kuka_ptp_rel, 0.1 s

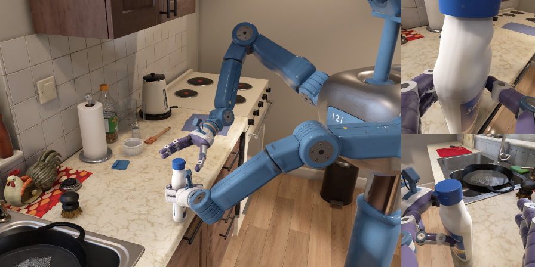R joints 143 52 125 130 -35 -113, 600 -265 1104, 85 39 -34, 42 -91 0, 126, tips 0 -75 146, 12 74 147, -12 74 147. L joints 95 -24 44 88 -63 -35, 622 -223 1024, -5 -94 -34, -100 5 1, 42, tips 0 30 145, 12 -27 146, -12 -30 146. Torso joints 833. Camera 1001 684 1688, -40 -81 -43, -90 44 1

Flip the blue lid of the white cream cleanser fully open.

R: PTP_REL {A1 -0.50, A2 -0.27, A3 -3.39, A4 -6.41, A5 1.84, A6 6.58}
L: PTP_REL {A1 -0.13, A2 0.02, A3 -0.22, A4 -0.12, A5 0.02, A6 0.14}
L: GRIP(27.1)
